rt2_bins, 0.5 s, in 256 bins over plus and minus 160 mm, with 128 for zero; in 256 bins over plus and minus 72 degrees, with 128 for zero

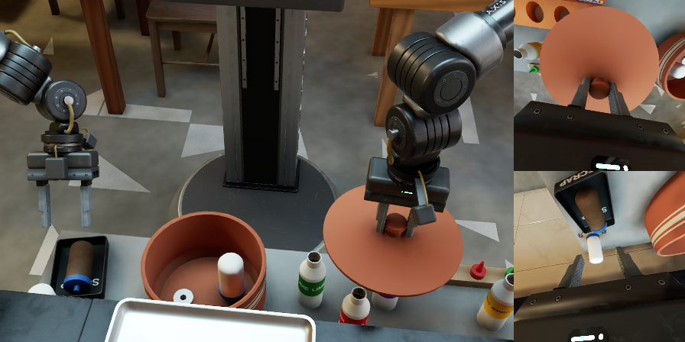R 520 -281 146, 65 8 -76, -11 99 1, 58. L 544 272 240, 0 0 -100, -11 -99 0, 33. Base. Camera 1115 124 963, -67 -8 -74, -11 99 0

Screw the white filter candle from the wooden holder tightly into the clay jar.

0 142 124 154 125 158 109 120 128 128 128 128 128 128 255 128 128 128
